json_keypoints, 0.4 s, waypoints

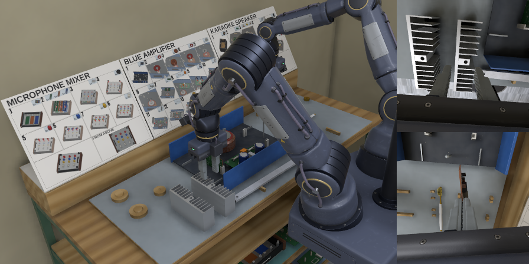R 551 -189 1032, 0 0 -100, 99 15 0, 0. L 392 267 975, -1 0 -100, -1 -100 0, 36. Base. Camera -377 949 1730, 65 -55 -51, -67 -74 -6
{"right": {"points": [551.3, -188.6, 1151.7, 541.3, -190.5, 1031.7, 561.5, -187.3, 1031.7]}, "left": {"points": [392.4, 266.4, 1094.8, 391.5, 238.4, 974.8, 392.0, 294.7, 974.8]}, "base": [0.0, 0.0, 0.000]}

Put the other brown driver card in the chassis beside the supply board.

{"right": {"points": [531.9, -127.3, 1149.4, 525.4, -134.6, 1029.4, 538.3, -118.8, 1029.5]}, "base": [0.2, -0.1, 0.000]}
